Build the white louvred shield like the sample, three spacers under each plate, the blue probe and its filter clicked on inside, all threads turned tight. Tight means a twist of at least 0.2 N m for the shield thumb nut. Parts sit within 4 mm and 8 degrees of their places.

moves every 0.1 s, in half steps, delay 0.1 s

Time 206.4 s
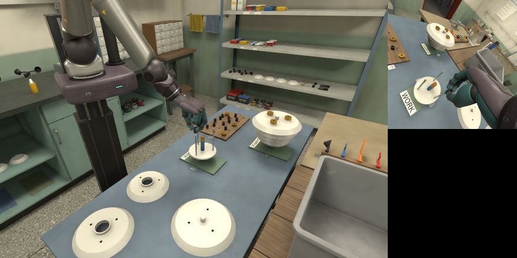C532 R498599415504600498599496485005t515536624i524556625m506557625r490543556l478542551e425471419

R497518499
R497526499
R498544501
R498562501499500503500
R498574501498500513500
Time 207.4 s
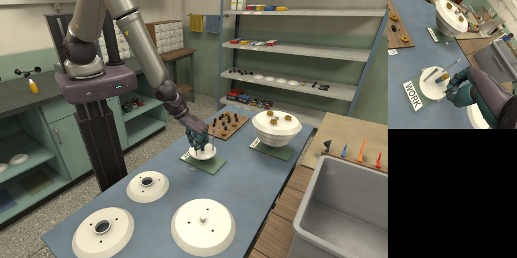C532 R499620415489599497598510486005t516536624i524557625m506557625r490543556l478542551e444484421

R497518499t501510497i499496499
hold
hold
hold
Rt500505498i500498499m500497498
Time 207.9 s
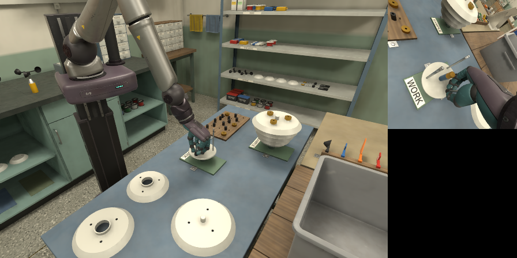C532 R499625415480598496597519486005t516536624i524557625m507557625r490543556l478542551e450487425

Rt500499500i500499500m500499500
Rt500498500i500502500m500502500
R498500501t500497500i500504500m500504500
Rm500503500
hold
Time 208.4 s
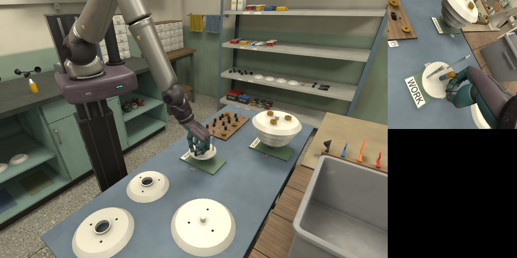C532 R499625415480598496597519486010t516534624i524559625m507559625r490543556l478542551e450487425

R498492501t500497500i500504500m500503500r500500503l500499504
R497478499r500499504l500499503
R497454499r500498507l501498505
R497426499r500499504l500500503
R497404502t499499500r500501503l500500503
